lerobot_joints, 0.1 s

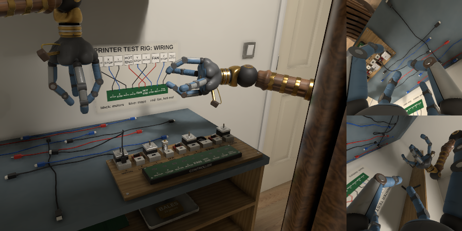R joints 85 38 -112 115 116 -34 -79, 584 -8 253, 33 94 0, 0 0 100, 24, tips 0 -22 179, 146 0 158, 0 22 179, -143 0 160. L joints 65 72 -91 119 73 -97 -37, 581 303 220, 0 0 -100, 1 100 0, 30, tips 0 25 179, 85 0 179, 0 -25 179, -85 0 179. Torso joints 485. Base. Camera -176 386 451, 82 -44 -37, -47 -88 1
{"right_j1.pos": 85.3, "right_j2.pos": 38.4, "right_j3.pos": -112.1, "right_j4.pos": 114.7, "right_j5.pos": 115.9, "right_j6.pos": -34.4, "right_j7.pos": -78.7, "right_grip.pos": 12, "right_thumb_x.pos": 0.0, "right_thumb_y.pos": -21.9, "right_thumb_z.pos": 178.6, "right_index_x.pos": 145.6, "right_index_y.pos": 0.0, "right_index_z.pos": 157.6, "right_middle_x.pos": -0.2, "right_middle_y.pos": 21.9, "right_middle_z.pos": 178.6, "right_ring_x.pos": -143.5, "right_ring_y.pos": 0.0, "right_ring_z.pos": 159.9, "left_j1.pos": 64.7, "left_j2.pos": 72.0, "left_j3.pos": -91.2, "left_j4.pos": 118.9, "left_j5.pos": 73.4, "left_j6.pos": -97.5, "left_j7.pos": -37.0, "left_grip.pos": 15, "left_thumb_x.pos": 0.0, "left_thumb_y.pos": 25.0, "left_thumb_z.pos": 178.5, "left_index_x.pos": 84.8, "left_index_y.pos": 0.0, "left_index_z.pos": 178.8, "left_middle_x.pos": 0.4, "left_middle_y.pos": -24.5, "left_middle_z.pos": 178.7, "left_ring_x.pos": -84.9, "left_ring_y.pos": 0.0, "left_ring_z.pos": 179.0, "t1.pos": 485.4, "forward.pos": 0.0, "left.pos": 0.0, "turn_left.pos": 0.0}

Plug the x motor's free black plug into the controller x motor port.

{"right_j1.pos": 85.3, "right_j2.pos": 38.4, "right_j3.pos": -112.1, "right_j4.pos": 114.7, "right_j5.pos": 115.9, "right_j6.pos": -34.4, "right_j7.pos": -78.7, "right_grip.pos": 12, "right_thumb_x.pos": 0.0, "right_thumb_y.pos": -22.0, "right_thumb_z.pos": 178.7, "right_index_x.pos": 145.2, "right_index_y.pos": 0.0, "right_index_z.pos": 158.0, "right_middle_x.pos": -0.2, "right_middle_y.pos": 22.4, "right_middle_z.pos": 178.5, "right_ring_x.pos": -146.7, "right_ring_y.pos": 0.0, "right_ring_z.pos": 157.0, "left_j1.pos": 65.1, "left_j2.pos": 72.4, "left_j3.pos": -91.5, "left_j4.pos": 117.8, "left_j5.pos": 73.6, "left_j6.pos": -96.8, "left_j7.pos": -41.9, "left_grip.pos": 12, "left_thumb_x.pos": 0.0, "left_thumb_y.pos": 21.0, "left_thumb_z.pos": 178.5, "left_index_x.pos": 145.8, "left_index_y.pos": 0.0, "left_index_z.pos": 157.8, "left_middle_x.pos": 0.4, "left_middle_y.pos": -19.5, "left_middle_z.pos": 178.7, "left_ring_x.pos": -145.9, "left_ring_y.pos": 0.0, "left_ring_z.pos": 157.0, "t1.pos": 485.4, "forward.pos": 0.0, "left.pos": 0.1, "turn_left.pos": 0.0}
